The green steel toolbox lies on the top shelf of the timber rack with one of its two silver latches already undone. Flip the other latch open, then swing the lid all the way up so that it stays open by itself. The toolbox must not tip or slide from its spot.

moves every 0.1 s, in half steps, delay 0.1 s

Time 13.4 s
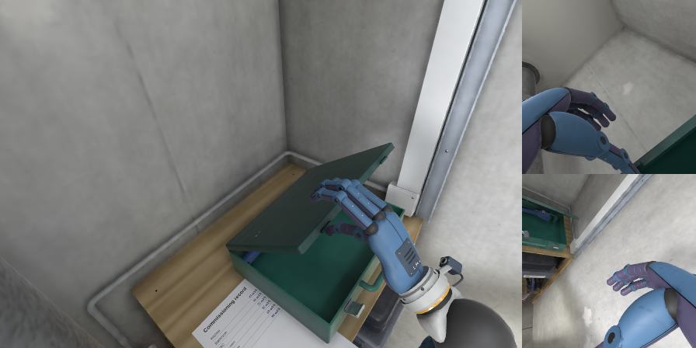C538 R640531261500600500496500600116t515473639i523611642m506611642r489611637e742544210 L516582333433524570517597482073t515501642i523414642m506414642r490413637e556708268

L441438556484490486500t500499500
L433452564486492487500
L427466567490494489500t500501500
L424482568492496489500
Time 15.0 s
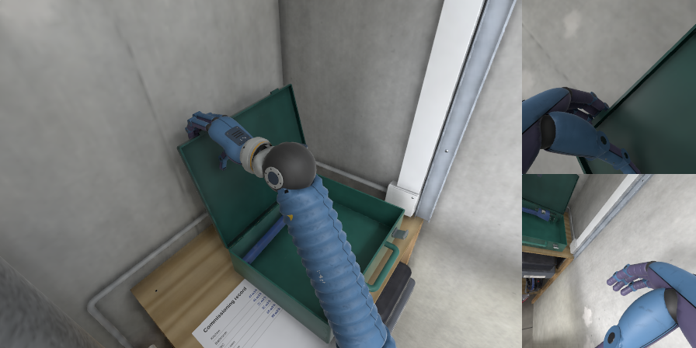C538 R639531261500600500496500600116t515473639i523611642m506611642r489611637e743544210 L463582381442562552546578458074t516502642i523413642m506414642r490412637e544659273

L476510522497500496500i500501500
L482508516
L488506512500500500500r500502500
L492502507
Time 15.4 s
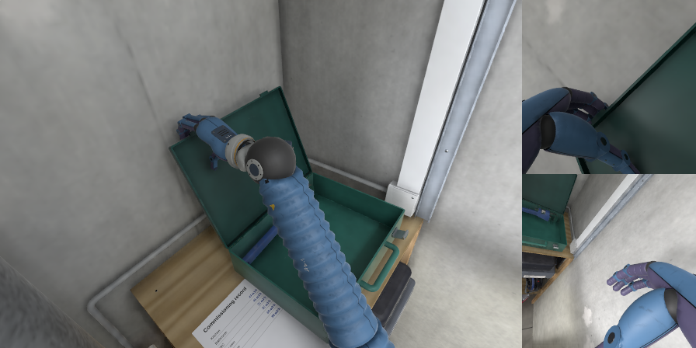C538 R640531261500600500496500600116t515473639i523611642m506611642r489611637e743544209 L456585387444566550549575456075t515503642i523413642m506414642r490412638e542651272

L496500503500500500500i500502500
Lr500503500
hold
hold
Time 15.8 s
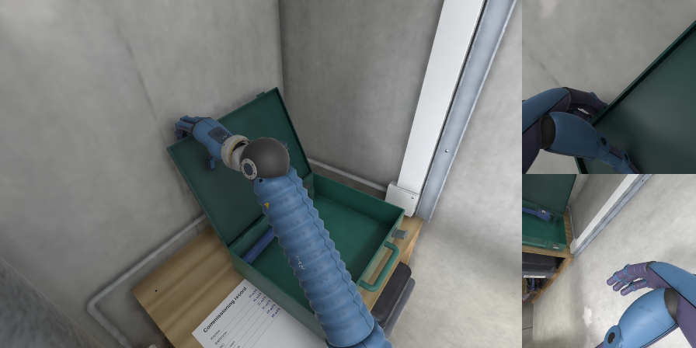C538 R640531261500600500496500600116t515473639i523611642m506611642r489611637e743544209 L455587388444566550549575455075t515503642i523414642m506414642r490413638e541650272

hold
L502478496501500498500t500504499i500497500m500496500r500497500
L499462497t500507500i500492500m500493500r500492499
L507448490502500501500t500509501i500489500m500490500r500488499
L518448480503500504500t501506501i500489500m500489500r500488500
